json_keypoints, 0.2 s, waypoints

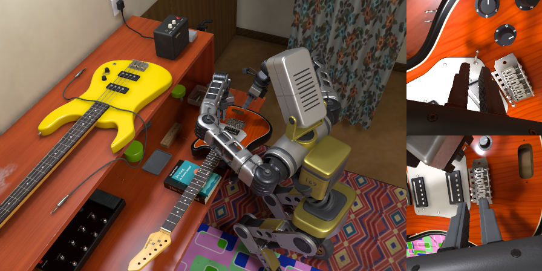R 383 -123 165, 26 37 -89, 33 -90 -28, 14. L 464 -44 93, -9 10 -99, -48 -87 -4, 14. Base. Camera -360 962 1368, 47 -50 -73, -75 -66 -3
{"right": {"points": [352.0, -167.4, 272.0, 377.0, -107.3, 169.7, 388.5, -138.3, 160.1]}, "left": {"points": [474.1, -56.2, 212.1, 455.6, -59.2, 92.4, 471.9, -29.8, 93.9]}, "base": [0.0, 0.0, 0.000]}

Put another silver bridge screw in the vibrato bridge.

{"right": {"points": [352.0, -167.2, 271.9, 377.0, -107.2, 169.6, 388.5, -138.2, 160.0]}, "left": {"points": [474.7, -55.7, 203.6, 456.2, -58.7, 83.9, 472.5, -29.4, 85.4]}, "base": [0.0, 0.1, 0.000]}
